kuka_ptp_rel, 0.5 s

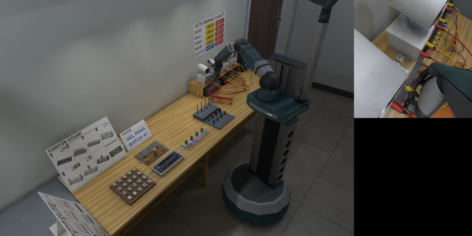R joints 104 62 70 36 76, -64 -652 131, 56 -17 -81, -83 -12 -55, 0, tips 19 36 106, 19 56 108, 7 45 63. Torso joints 740. Base. Camera 1312 838 1243, -45 -67 -59, -81 59 -6

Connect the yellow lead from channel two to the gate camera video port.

PTP_REL {A1 0.22, A2 0.85, A3 -1.28, A4 0.43, A5 -0.22}
GRIP(0.1)
SET_thumb({thumb_x -0.5, thumb_y -6.8, thumb_z 3.7})
SET_index({index_x -1.4, index_y 4.7, index_z 3.8})
